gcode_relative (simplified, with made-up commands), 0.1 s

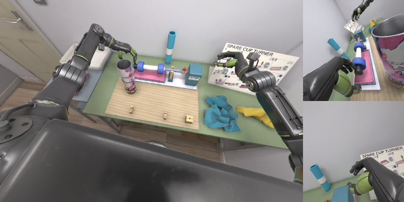R 617 -209 991, 44 71 -55, 89 -41 19, 29, tips 15 25 125, 24 68 126, 6 69 125, -10 41 66, -21 39 59. L 591 290 892, -5 -20 -98, -43 89 -16, 49, tips 15 -15 125, 24 -79 126, 6 -79 125, -12 -80 122, -22 -39 59. Base. Head 14 62. Camera 87 16 1399, 46 12 -88, 25 -97 0

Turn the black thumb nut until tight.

T2 G91 G1 X-3.8 Y-1.3 Z-2.9
